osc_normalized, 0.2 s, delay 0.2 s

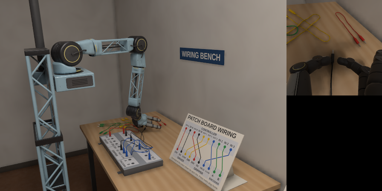R 631 283 33, 52 52 -68, 79 -60 14, 16, tips 0 -21 158, 30 123 158, 0 18 160, -30 125 157. Base. Camera -149 -1488 765, 39 89 -24, 91 -41 -5

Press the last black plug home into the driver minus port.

[0.007, 0.010, -0.028, -0.005, 0.005, 0.000, 0.79, 0.000, 0.000, 0.000, 0.000, 0.000, 0.000, 0.000, 0.000, 0.000, 0.000, 0.000, 0.000, 0.000, 0.000, 0.000]
